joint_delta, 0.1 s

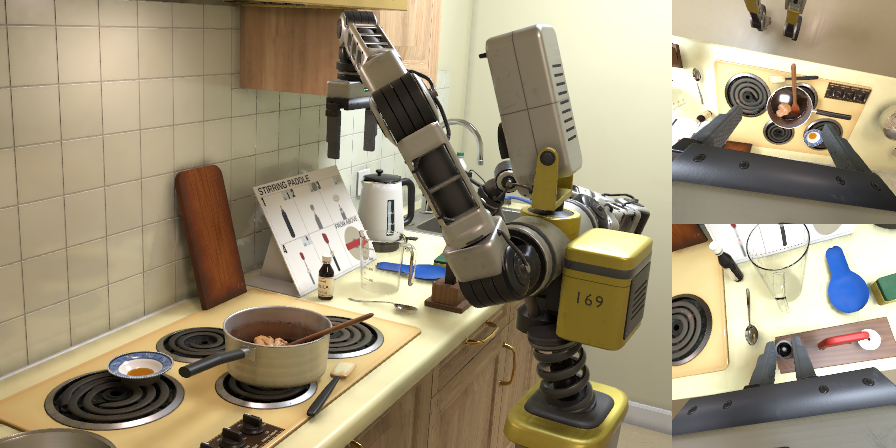R joints 136 103 -122 130 -103 75 25, 390 -383 168, 57 5 -82, 9 -100 0, 22. L joints 157 23 -120 76 -34 108 -135, 368 142 453, 0 0 -100, 0 100 0, 110. Torso joints 467. Base. Camera -375 1341 673, 52 -81 -25, -83 -55 4

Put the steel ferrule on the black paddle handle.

R499502500498499498497491 B500500500
